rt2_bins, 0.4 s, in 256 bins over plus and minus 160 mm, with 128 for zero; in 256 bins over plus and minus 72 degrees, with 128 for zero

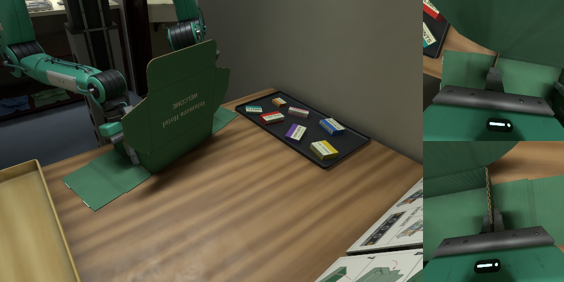R 514 -103 778, 38 9 -92, 26 -97 1, 4. L 470 144 851, 37 9 -93, 25 -97 1, 0. Base. Camera 1086 -279 1279, -64 48 -61, 58 81 4

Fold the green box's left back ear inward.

0 127 128 122 128 128 128 255 127 128 128 128 128 128 255 128 128 128
